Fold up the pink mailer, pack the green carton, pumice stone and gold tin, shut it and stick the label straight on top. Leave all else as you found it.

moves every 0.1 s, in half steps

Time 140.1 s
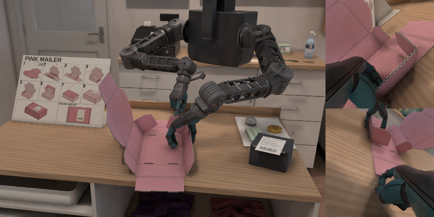C520 R523640598502600504451504413000t532578594i528609622m505541564r490538559e459590673 L520639516502600499597497475040t515481625i521427625m504426625r488425622e615588558

R501504494i501499500
R501504494i501501499
R501504494
R501504494i501502499
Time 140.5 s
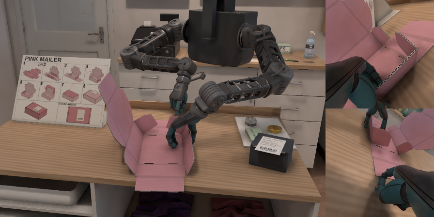C520 R523640597502600504451504413000t532578594i529609621m505541564r490538559e460590673 L520639516503600499597497475040t515481625i521427625m504426625r488425622e615588558

R501502494i501501500
R501502494 Li500500501
R500504491 Li500499500
R500504491i501503499 Li501499500
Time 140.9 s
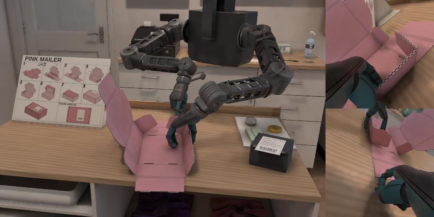C520 R523640596502600503451504413000t532578594i528607622m505541564r490538559e460590672 L520639516502600499597497475040t515481625i520427625m504426625r488425622e615588558

R502500501500500500500i502504499 L500500500
R500502504i502505498 Li501499500
Ri502505498
Li500499500
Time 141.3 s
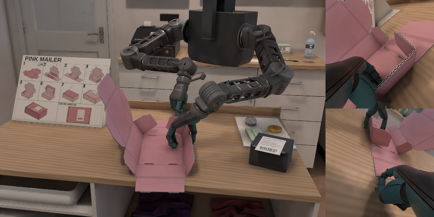C520 R523640596502600503451504413000t532578594i530610621m505541564r490538559e460590672 L520639516503600499597497475040t515481625i521426625m504426625r488425622e614588558

hold
hold
hold
R501502498i500501500
R502502497503500499500i499500500
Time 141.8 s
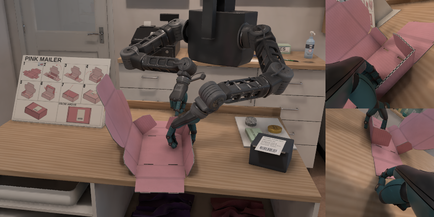C520 R523640596502600503451504413000t532578594i530612621m505541564r490538559e460590672 L520639516503600499597497475040t515481625i521426625m504426625r488425622e614588558

R500502496
R500502496
R499502495i500499500
R499502493
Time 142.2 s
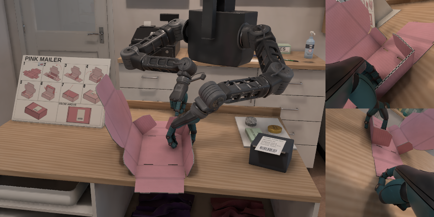C520 R523640595502600504451505413000t532578594i528611621m505541564r490538559e461590671 L520639516503600499597497475040t515481625i521426625m504426625r488425622e614588558

R499502493
R499504493
R501504494
R501502494
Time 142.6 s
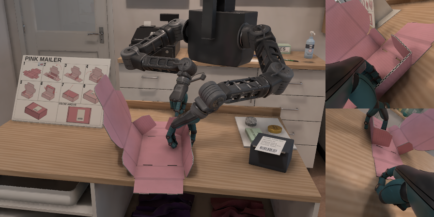C520 R523640594502600504451505413000t532578594i528610621m505541564r490538559e461590671 L520639516503600499597497475040t515481625i521426625m504426625r488425622e614588558

R501502494
R499502493i501500500
R499502493
R499502493
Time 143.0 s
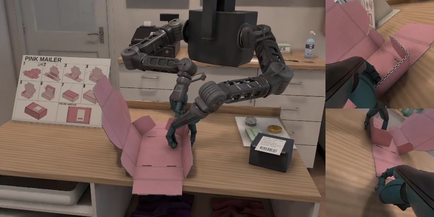C520 R523640592503600504451505413000t532578594i529610621m505541564r490538559e461590670 L520639516503600499597497475040t515481625i521426625m504426625r488425622e614588558

R499504493
hold
R500504496
R500502496
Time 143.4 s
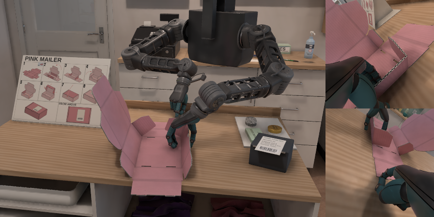C520 R523640591502600504450505413000t532578594i529609621m505541564r490538559e462590670 L520639516503600499597497475040t515481625i521426625m504426625r488425622e614588558

R499502493
R499504493i501501500
R499504493
R499504493
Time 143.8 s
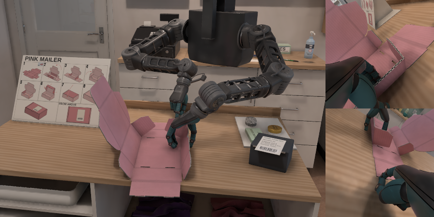C520 R523640590503600504450505413000t532578594i529610621m505541564r490538559e462590669 L520639516503600499597497475040t515481625i521426625m504426625r488425622e614588558

hold
R499502497
hold
hold
R501498503 L499494495
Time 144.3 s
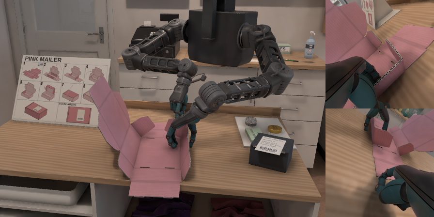C520 R523640589503600504451505413000t532578594i529610621m505541564r490538559e463590669 L520639516503600499597497475040t515481625i521426625m504426625r488425622e614588558

R501494507i500501500 L498488487
R501490510i500501500 L494488474500502500500
R499490511503502499500 L493494464
R499490511i499499500 L491500467
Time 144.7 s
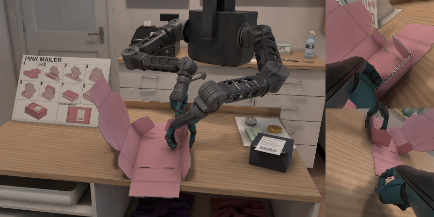C520 R523638591503600505450506414000t532578594i529611621m505541564r490538559e462590669 L519637511503600499596497474040t515481625i521426625m504426625r488425622e610586558

R499490511 L494500478500502500500
R501492507 L499502490
hold
hold
hold
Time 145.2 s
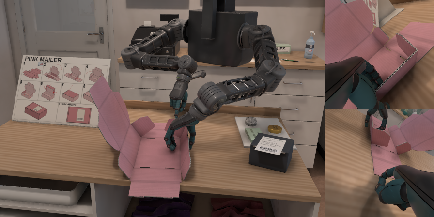C520 R523637593503600506450506414000t532578594i528610621m505541564r490538559e461589670 L518637509503600499596497473040t515481625i521426625m504426625r488425622e606585558

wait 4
R501500498
R504500498 L505500499 B501498500
R508500498 L510500499 B502496500
R513500498 L513500498 B504494500
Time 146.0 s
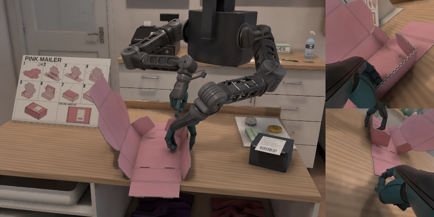C520 R523637592503600506450506414000t532578594i528610621m505541564r490538559e461589669 L519637508503600499596497473040t515481625i521426625m504426625r488425622e606585558

R517500498 L515500497 B505493500
R524500495 L522500494 B506491500
R525500496 L527500497 B506489499
R527502497e516498479 L529502498 B507488499
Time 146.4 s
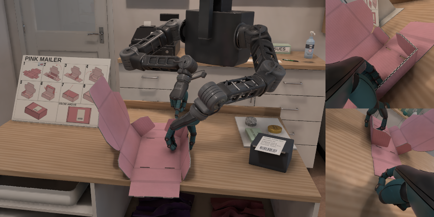C520 R523637592503600505450506414000t532578594i528610621m505541564r490538559e460590667 L519637508503600499596497473040t515481625i521426625m504426625r488425622e606586558

R529502498 L529502498 B508487499
R532500493 L532500493 B509487500
R534498492 L534498492 B509486500
R535500495 L535500495 B509486500
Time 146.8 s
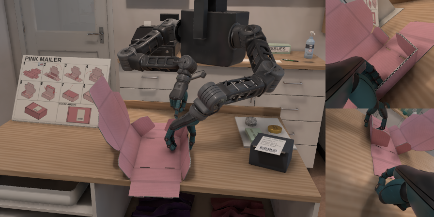C520 R523637592503600506450506414000t532578594i528610621m505541564r490538559e458590664 L518637508503600499596497473040t515481625i521426625m504426625r488425622e605586559

R534500496 L536500497 B509485499
R532502496 L534500496 B509486499
R531500495 L533500494500498500500 B508486500
R531500495 L531500495 B508488500
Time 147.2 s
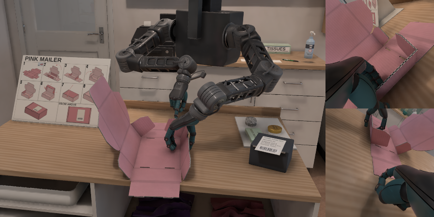C520 R523637592503600506450506414000t532578594i528610621m505541564r490538559e456592661 L518637508503600499596497473040t515481625i521426625m504426625r488425622e604586560

R529500498 L529500498 B507489500
R524500495 L523500497 B506490499
R521500496 L520500498 B505491500
R517502498 L517502498 B505493500
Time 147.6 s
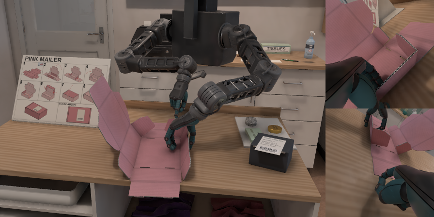C520 R523637593503600506449506414000t532578594i528610621m505541564r490538559e455592659 L518637509503600499596497473040t515481625i521426625m504426625r488425622e603586561

R511500497 L514500496 B504495500
R508498498 B502497500
hold
hold
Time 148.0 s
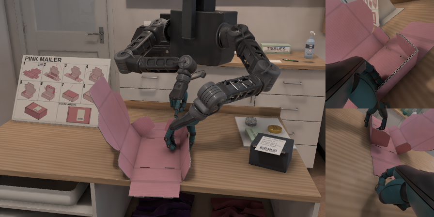C520 R523637592503600506450506414000t532578594i528610621m505541564r490538559e454592658 L518637509503600499596497473040t515481625i521426625m504426625r488425622e603586562

hold
L501498498
R498500499
hold
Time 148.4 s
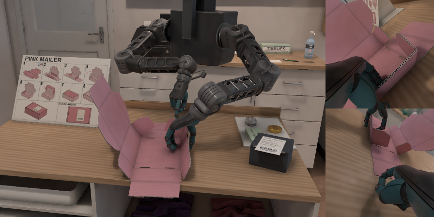C520 R523637592503600505449506414000t532578594i528610621m505541564r490538559e454592658 L518637508503600499596497473040t515481625i521426625m504426625r488425622e603586562

hold
hold
R500502500 L498506499
R499504502 L497512501
R499506502497500501500 L497514501
